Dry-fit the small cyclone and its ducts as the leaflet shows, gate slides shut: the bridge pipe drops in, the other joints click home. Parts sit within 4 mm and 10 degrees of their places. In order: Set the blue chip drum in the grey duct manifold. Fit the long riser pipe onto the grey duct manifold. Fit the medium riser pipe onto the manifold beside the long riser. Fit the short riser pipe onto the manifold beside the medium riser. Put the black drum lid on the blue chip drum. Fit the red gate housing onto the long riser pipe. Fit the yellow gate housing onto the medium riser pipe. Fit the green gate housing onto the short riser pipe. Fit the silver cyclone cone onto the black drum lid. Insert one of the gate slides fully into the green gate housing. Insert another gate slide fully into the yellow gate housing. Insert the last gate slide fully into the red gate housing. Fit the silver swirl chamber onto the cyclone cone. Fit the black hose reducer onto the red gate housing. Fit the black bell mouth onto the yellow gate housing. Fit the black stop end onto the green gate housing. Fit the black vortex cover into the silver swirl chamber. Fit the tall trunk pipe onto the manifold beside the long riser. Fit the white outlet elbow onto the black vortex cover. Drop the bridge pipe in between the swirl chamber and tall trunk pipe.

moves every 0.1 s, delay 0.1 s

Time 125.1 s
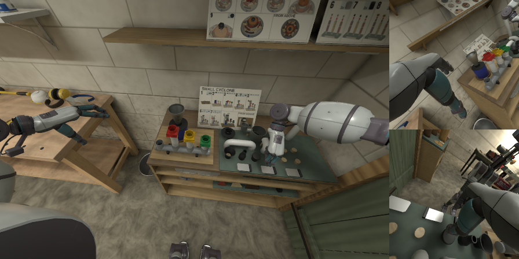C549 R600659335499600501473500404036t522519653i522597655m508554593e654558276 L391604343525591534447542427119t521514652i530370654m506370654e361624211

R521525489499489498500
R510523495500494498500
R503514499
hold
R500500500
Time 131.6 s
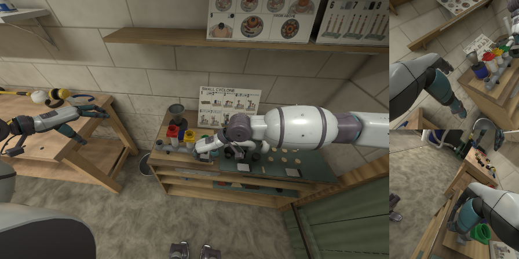C549 R512645327500600500401500511024t522527653i522587654m509556579e642558294 L391604343525591534447542427119t521514652i530370654m506370654e361623211

R500501510500499500500
R500502507500499500500
R500503503
R500503500t500517497
R500502500
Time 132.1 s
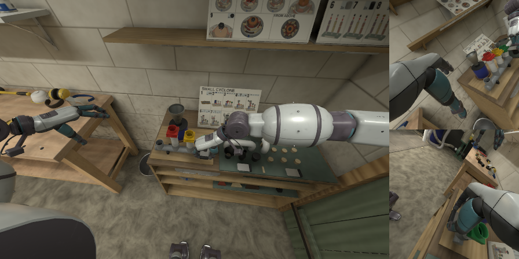C549 R512646331500600501400500509024t522527653i522587654m509556579e640558295 L391604343525591534447542427119t521514652i530370654m506370654e361623210

R500501502
R501501503
R501500504
R501500504
R500500503
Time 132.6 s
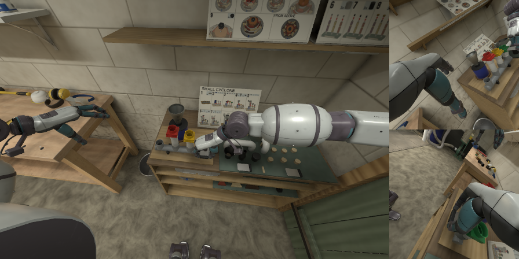C549 R512646332500600501400500509023t521527653i522587654m509556579e640559296 L391604343525591534447542427119t521514652i530370654m506370654e361623211

hold
hold
hold
R501499505
R501499512
R502499518
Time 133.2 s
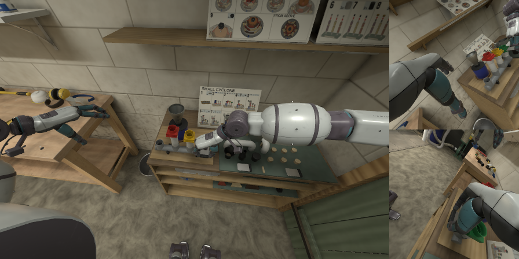C549 R512646334500600501400500509023t521527653i522587654m509556579e640559296 L391604343525591534447542427119t521514652i530370654m506370654e361623211

R502500521e495497507
R502500520e495496507
R502500518e495498505
R502499514
R501500510t501512498i501489498
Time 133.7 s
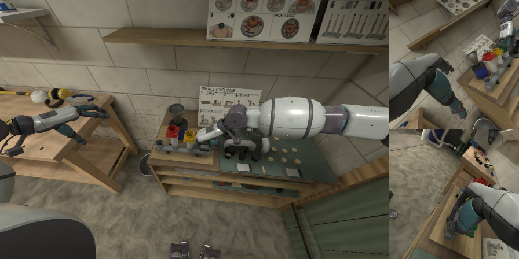C549 R513646343500600501400500509023t522527653i522587654m509556579e638558299 L391604343525591534447542427119t521514652i530370654m506370654e361623210

R500501505t500504499i500496499
Rt500499500i500501500
hold
Rt499499500
Ri500501500
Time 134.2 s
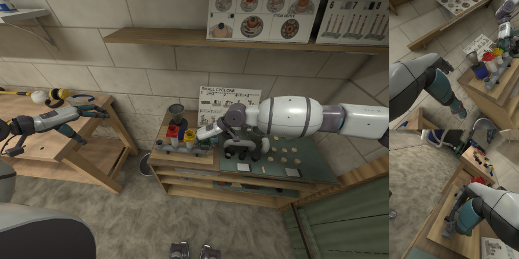C549 R513646345500600501400500509026t522525654i522589654m509556579e637558299 L391604343525591534447542427119t521514652i530370654m506370654e361624211

Rt499497500i499503500
Rt499493500i499507500m500499504
Ri499507500m500500507
Rt500496500m500500507
Rt500499500m500500507
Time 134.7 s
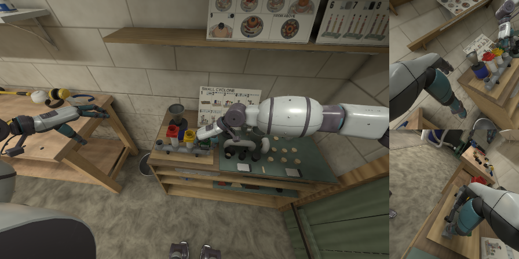C549 R513646345500600501400500509036t521519654i521596655m509555584e637558299 L391604343525591534447542427119t521514652i530370654m506370654e361624211

Rm500499506
Rt500501500m500499505
Rm500500503
Rm500500502
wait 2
R500498494
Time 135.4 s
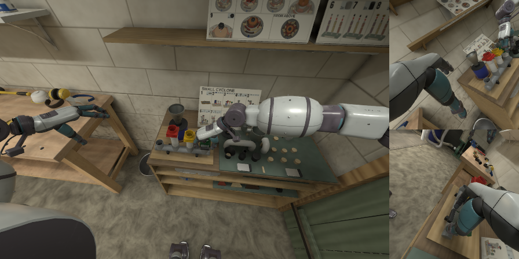C549 R513646345500600501400500509036t521519654i521597654m509554593e637558299 L391604343525591534447542427119t521514652i530370654m506370654e361624211

R499496489
R499495487
R499493488t500499500
R501486492500499500500
R504479497500497500500
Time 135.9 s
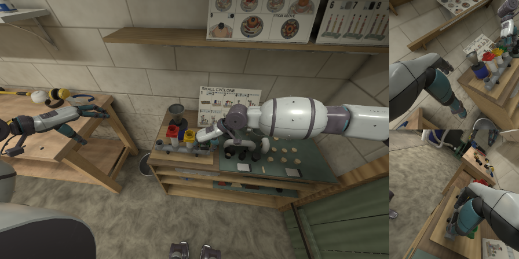C549 R513644341500600501400500509036t521519654i521597654m509554593e638557298 L391604343525591534447542427119t521514652i530370654m506370654e361624211

R512481499500491500500
R521488498499486499500e508493492
R527497498499482500500e509498490
R529502498499480500500
R529507497499480500500
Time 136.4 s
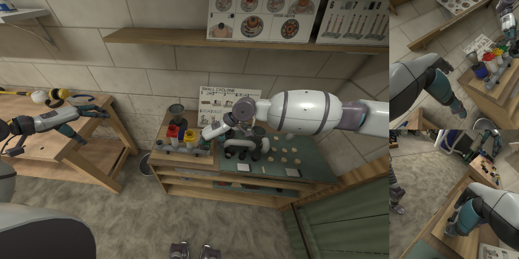C549 R521637339500600502400500491036t521519654i521597654m509554593e643554294 L391604343525591534447542427119t521514652i530370654m506370654e361624211

R529507497499480499500
R529507497499480499500
R529506497499480499500
R529507498499481499500e502501498
R529507498499481499500e501499500
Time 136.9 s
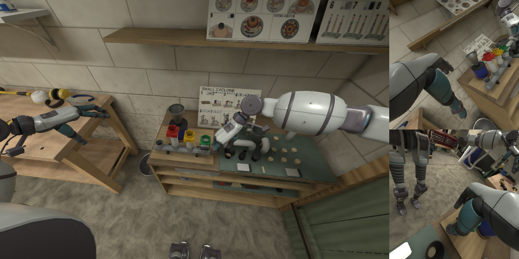C549 R536640338500600501410500456036t521519654i521597654m509554593e646557289 L391605343525591534447542427119t521514652i530370654m506370654e361624211

R530507498499480499500e501499500
R529507497500480499500
R529507497500480499500
R529507497499480499500
R529506497499480499500e499498502
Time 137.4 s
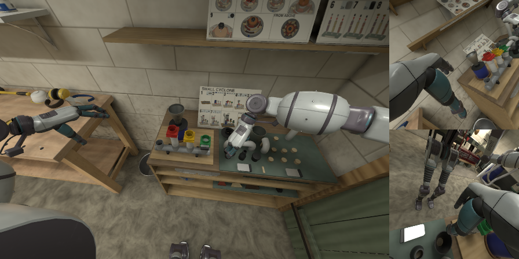C549 R551643336499600501431500428036t521519654i521597654m509554593e647557288 L391604343525591534447542427119t521514652i530370654m506370654e361623210

R528507497499480499500e499496502
R529509498500480498500
R529514497500480498500
R529523497500480499500
R529531497499481499500
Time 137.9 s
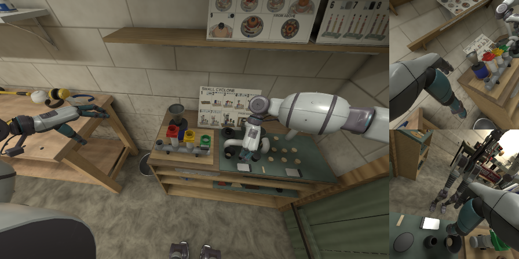C549 R566647334499600501461500408036t521519654i521597654m509554593e647557288 L391604343525591534447542427119t521514652i530370654m506370654e361623211

R527539497499482499500e495510505
R523543498500484498500e493511506
R514538499501489498500e493513505
R507528499e494511503
R502516499
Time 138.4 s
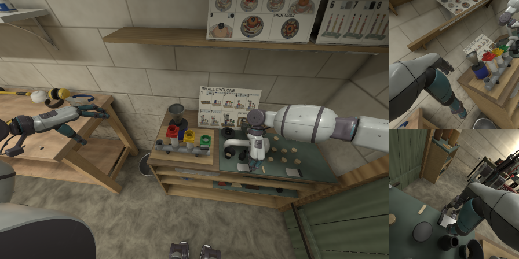C549 R578666333499600500488500401036t521519654i521597654m509554593e645563289 L391604343524591534447542427119t521514652i530370654m506370654e360623210

hold
R500501500500500500500
hold
hold
R504493498
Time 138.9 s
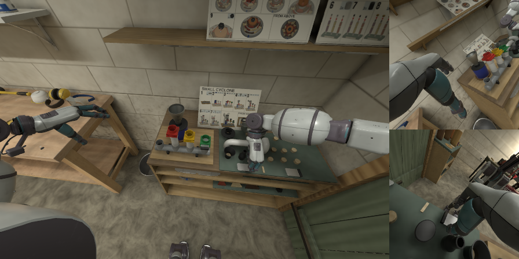C549 R579670333500600500489500401036t521519654i521597654m509554593e644565290 L391605343525591534447542427119t521514652i530370654m506370654e361624211

R508488496
R508500496
R505519497500501500500
R502529498
R501527501e494511505
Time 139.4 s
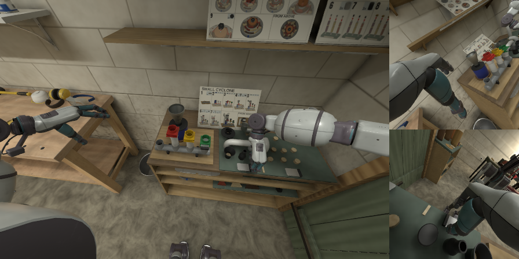C549 R581671332500600500489500401036t521519654i521597654m509554593e645566288 L391605343525591534447542427119t521514652i530370654m506370654e361624211

R500521501
R500514500
R500507499
hold
hold
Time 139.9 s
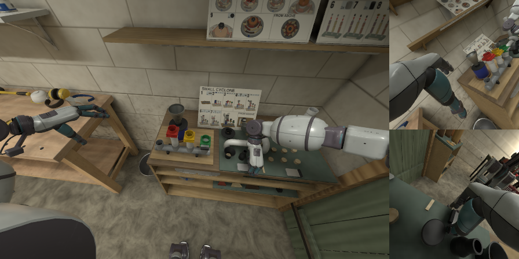C549 R582680332500600500488500401036t521519654i521597654m509554593e643570289 L391604343525591534447542427119t521514652i530370654m506370654e361623211

Rt500502500i500498500
Rt500506500i500495500
Rt500509500i501492500
Rt500511499i501490500
R500500500t500502499i500498500
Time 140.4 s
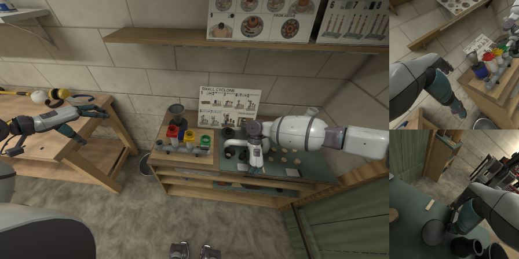C549 R582680332500600500488500401028t521524654i522591655m509554593e643570289 L391604343525591534447542427119t521514652i530370654m506370654e361623210

Rt501506499i501494499m500500498
Rt501512498i501488498m500499496
Rt501516497i502484497
Rm500500496
Rt501517497i502484497m500500496
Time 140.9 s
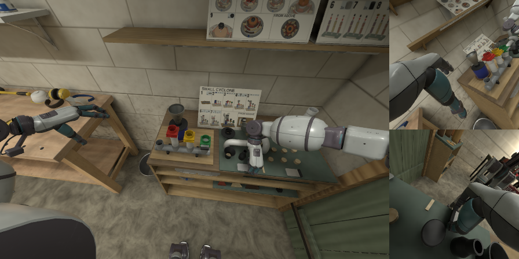C549 R582681332500600500488500401022t521527653i522587654m509553589e643570289 L391604343525591534447542427119t521514652i530370654m506370654e361623210

Rm500500496
Rm500500496
Rm500500496
R500499500
R500492500m500500497
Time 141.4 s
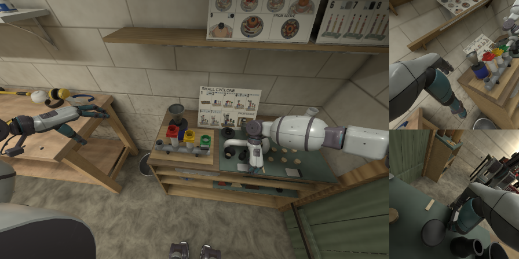C549 R582680332500600500488500401022t521528653i522587655m509554583e643570289 L391604343525591534447542427119t521514652i530370654m506370654e361623211

R500482500
R497471500500502500500t502516497m500501498
R490464500500504500500e506483498
R480460500500509500500m500502498e504483500
R470460499499514500500e503486500
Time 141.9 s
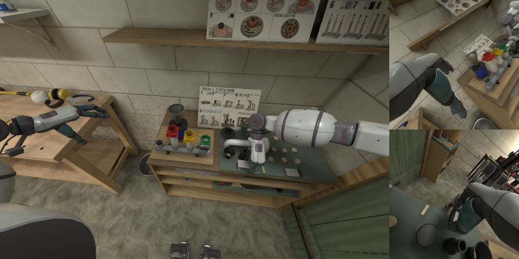C549 R579667332500600501484501401023t521528653i522588655m509555580e646565287 L391604343525591534447542427119t521514652i530370654m506370654e360623211

R463462499499518501500e501490501
R460463499499519501500e501490502
R460463499500519501500e500490502
R460464499500519501500e500491502
R460464500500520501500e500490503
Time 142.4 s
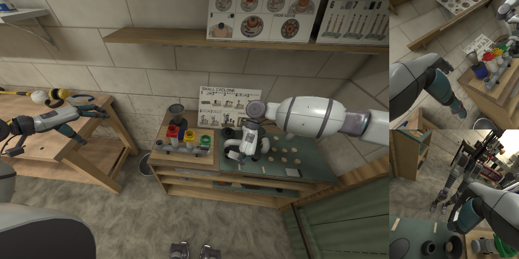C549 R560648331501600501454501411023t521528653i522587655m509556578e646559288 L391604343525591534447542427119t521514652i530370654m506370654e361624211

R460466499499520501500e499491504
R460470499499519502500e498492504
R460473500500519502500
R460479499500520501500
R460484499500520501500
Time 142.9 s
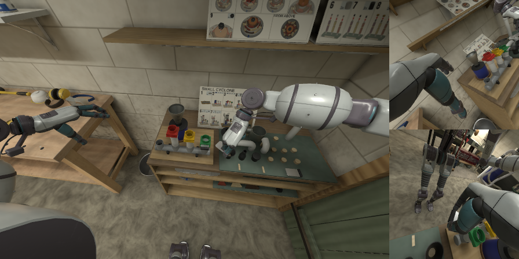C549 R539632331501600500426501433023t521528653i522587655m509556578e645553291 L391604343525591534447542427119t521514652i530370654m506370654e361623211

R460489499501519502500e494496508
R460493499501519502500e492495510
R460498499500519501500e490497512
R460502499500519501500e488500513
R460505499501519502500e487499514
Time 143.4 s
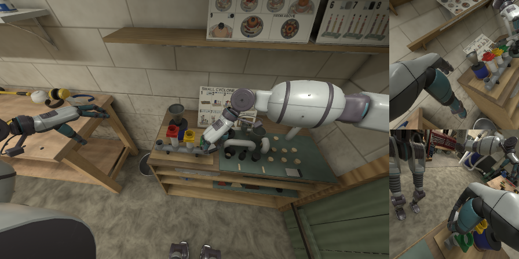C549 R519628330502600500408501462023t521528653i522587655m509556578e641551296 L391604343524591534447542427119t521514652i530370654m506370654e360623211

R459506499501520502500
R459506499501520501500
R459506499501519501500
R461507499501518501500e478499520
R464509499501517501500e478503518
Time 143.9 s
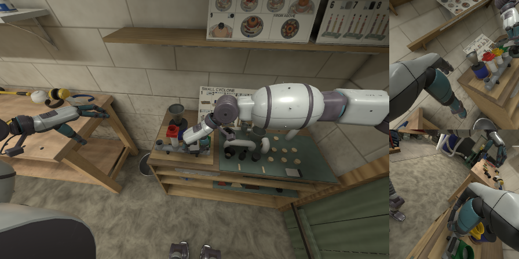C549 R498631329502600500400502495023t521528653i522587655m509556578e631550306 L391604343524591534447542427119t521514652i530370654m506370654e360623211

R475514500501512501500e483509512
R486518499501507501500e490513506
R495515499e497511502
hold
R500500501501500501500
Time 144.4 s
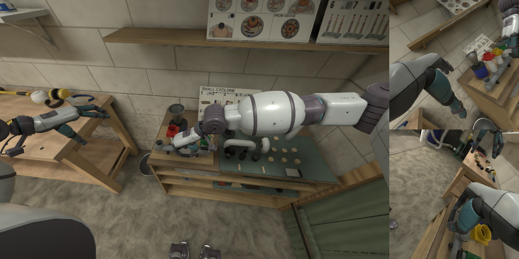C549 R489637329501600500401501511023t521528653i522587655m509556578e623553312 L391604343525591534447542427119t521514652i530370654m506370654e360623210

hold
hold
R501501504
R502502508500500501500
R503502510500500502500
